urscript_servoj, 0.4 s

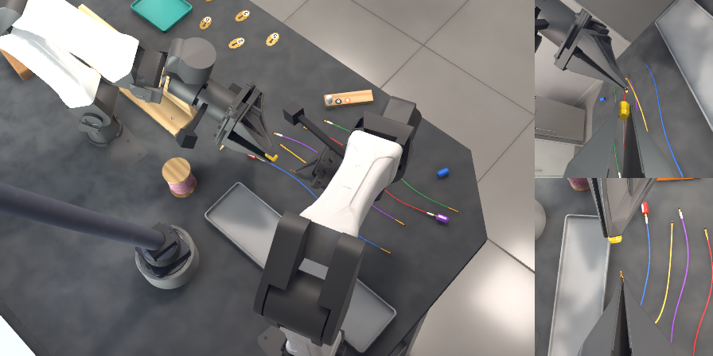R joints 25 -3 118 64 59 93, 242 -74 124, -21 48 -85, 92 39 -1, 2. L joints 47 -21 160 -29 70 108, 219 -18 138, 34 -88 -34, -52 13 -85, 11. Camera -44 -473 1073, 22 40 -89, 77 -64 -9
servoj([0.4434, -0.0490, 2.0533, 1.1167, 1.0211, 1.6244]) # right
rq_move(248) # right
servoj([0.8284, -0.3590, 2.7962, -0.4993, 1.2203, 1.8900]) # left
rq_move(218) # left

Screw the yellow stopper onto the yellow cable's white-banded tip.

servoj([0.4432, -0.0417, 2.0385, 1.1238, 1.0211, 1.6222]) # right
rq_move(255) # right
servoj([0.8252, -0.3347, 2.7849, -0.5101, 1.2161, 1.8882]) # left
rq_move(225) # left
